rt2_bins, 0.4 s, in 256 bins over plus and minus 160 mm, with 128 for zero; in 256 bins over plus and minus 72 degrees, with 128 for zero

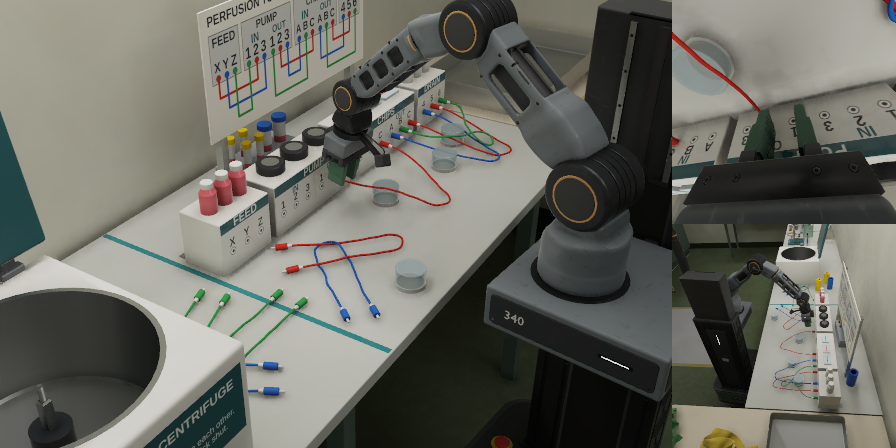R 6 -551 86, 1 -20 -98, 100 3 0, 27. Base. Camera 1169 426 903, -65 -55 -53, -64 77 -2

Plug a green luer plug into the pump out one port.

0 203 154 128 128 128 87 183 128 128 128
